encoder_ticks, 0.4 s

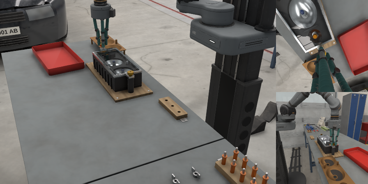R joints 66 -32 46 89 -13 52 -156, 471 -382 123, 1 0 -100, 95 30 1, 25. Torso joints 867. Base. Camera 946 1074 667, -37 -80 -48, -91 42 0
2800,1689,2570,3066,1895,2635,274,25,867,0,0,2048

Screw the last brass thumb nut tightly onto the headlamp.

2774,1724,2578,3073,1897,2620,548,17,867,0,0,2048
